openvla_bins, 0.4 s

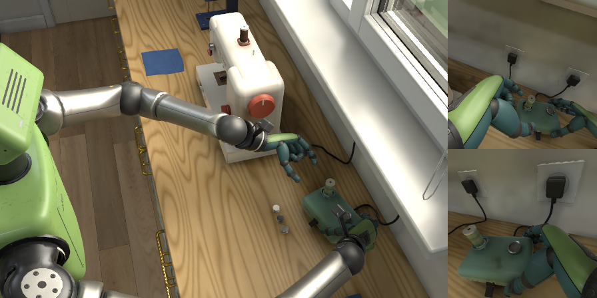R 317 198 1292, -25 -1 97, 94 -26 24, 96, tips 15 -13 122, 21 105 124, 4 106 124, -12 104 121, -28 101 104. L 207 51 1265, 57 81 15, -66 56 -50, 40, tips 15 -9 124, 15 -84 126, 6 -44 74, -10 -41 65, -22 -39 58. Camera 1144, 0 -66 -75

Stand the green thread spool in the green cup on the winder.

128 128 128 128 128 128 237 128 128 128 128 128 128 128 128 128 128 127 128 128 128 128 107 125 122 128 128 128 106 128 128 128 128 128 128 128 128 128 128 129 129 128 128 129
